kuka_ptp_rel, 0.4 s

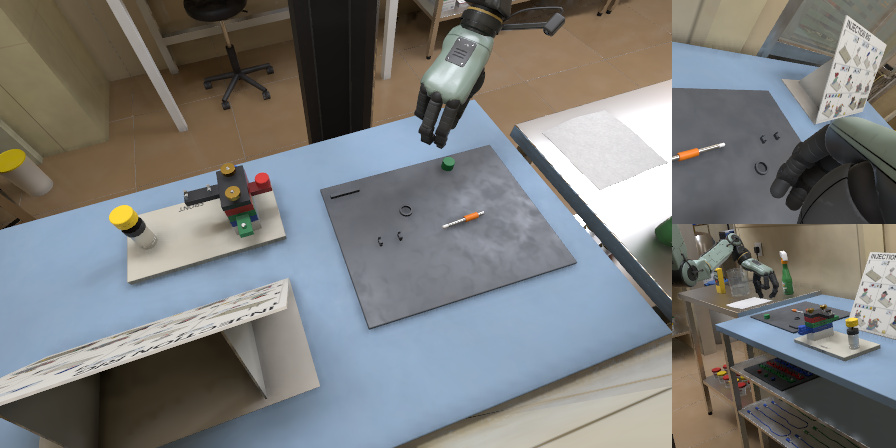R joints -60 7 99 -38 -103 79, 408 326 125, 0 -1 -100, 88 -48 1, 36, tips 19 29 149, 31 83 150, 8 83 150, -13 48 80. Torso joints 839. Base. Camera 936 246 600, -51 -14 -85, -20 98 -4

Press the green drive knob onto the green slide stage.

PTP_REL {A1 -3.34, A2 1.61, A3 -7.50, A4 0.62, A5 3.21, A6 5.95}
